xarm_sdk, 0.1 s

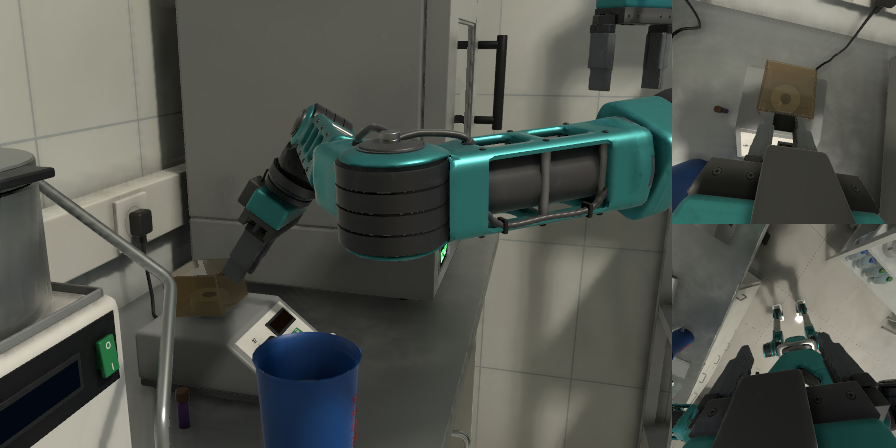R 283 22 387, 0 0 -100, 0 -100 0, 94. L 442 527 156, 38 38 -84, 71 -71 0, 29. Camera -340 798 433, 85 -45 -26, -47 -88 0
right.set_servo_cartesian([282.9, 22.5, 386.5, -179.9, 0.0, -0.1])
right.set_gripper_position(850)
left.set_servo_cartesian([442.1, 527.0, 155.6, -179.9, -33.0, 44.8])
left.set_gripper_position(265)

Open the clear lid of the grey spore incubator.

right.set_servo_cartesian([282.8, 22.3, 386.5, -179.9, 0.0, -0.1])
left.set_servo_cartesian([449.5, 534.4, 167.6, -180.1, -33.3, 44.9])
left.set_gripper_position(0)
